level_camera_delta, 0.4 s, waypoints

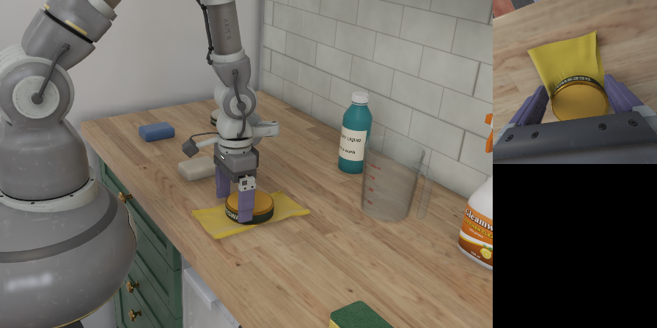R -11 558 952, 0 100 0, -44 0 90, 94. Camera 593, 1 44 90, 100 -3 0

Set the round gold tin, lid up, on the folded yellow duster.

R467451553500496500497
